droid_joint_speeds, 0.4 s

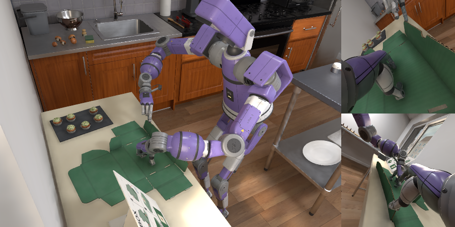R joints 59 72 -63 114 140 -22 -82, 429 -144 932, 23 47 -85, 38 76 53, 49, tips 15 3 124, 15 91 125, 6 44 74, -10 40 66. L joints 69 18 -45 72 71 -73 -53, 535 20 849, 2 -1 -100, -10 99 -1, 29, tips 15 -17 107, 16 -78 107, 6 -43 74, -10 -41 66. Torso joints 457. Base. Camera 947 782 1772, -46 -65 -60, -84 54 5

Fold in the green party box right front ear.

[0.16, -0.45, 0.00, -0.55, -0.07, -0.26, -0.05, 0.49, 0.000, 0.000, 0.000, 0.000, 0.000, 0.000, 0.000, 0.000, 0.000, 0.000, 0.000, 0.000, 0.00, 0.00, 0.00, 0.00, 0.00, 0.00, 0.00, 0.68, 0.000, 0.000, 0.000, 0.000, 0.000, 0.000, 0.000, 0.000, 0.000, 0.000, 0.000, 0.000, 0.000, 0.000, 0.000, 0.000]
